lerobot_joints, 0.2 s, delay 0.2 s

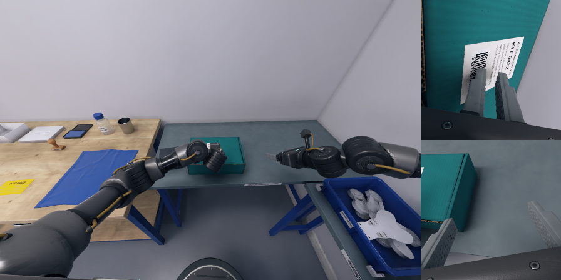R joints 85 63 -99 127 -34 -39 -68, 555 -281 1054, 72 27 -64, 35 -94 0, 90. L joints 54 6 -66 89 -55 -82 31, 626 0 963, 76 1 -65, 65 1 76, 13. Torso joints 822. Base. Camera 131 3 1522, 73 3 -69, 4 -100 0
{"right_j1.pos": 84.9, "right_j2.pos": 63.3, "right_j3.pos": -99.4, "right_j4.pos": 127.4, "right_j5.pos": -34.0, "right_j6.pos": -38.9, "right_j7.pos": -67.6, "right_grip.pos": 82, "left_j1.pos": 53.8, "left_j2.pos": 6.0, "left_j3.pos": -66.1, "left_j4.pos": 88.7, "left_j5.pos": -54.6, "left_j6.pos": -82.2, "left_j7.pos": 30.8, "left_grip.pos": 12, "t1.pos": 821.8, "forward.pos": 0.0, "left.pos": 0.0, "turn_left.pos": 0.0}

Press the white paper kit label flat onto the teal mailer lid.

{"right_j1.pos": 84.9, "right_j2.pos": 63.4, "right_j3.pos": -99.4, "right_j4.pos": 127.5, "right_j5.pos": -34.0, "right_j6.pos": -39.0, "right_j7.pos": -67.6, "right_grip.pos": 82, "left_j1.pos": 39.3, "left_j2.pos": 0.0, "left_j3.pos": -35.6, "left_j4.pos": 99.8, "left_j5.pos": -70.0, "left_j6.pos": -96.2, "left_j7.pos": 15.6, "left_grip.pos": 29, "t1.pos": 822.2, "forward.pos": 0.1, "left.pos": 0.0, "turn_left.pos": 0.0}
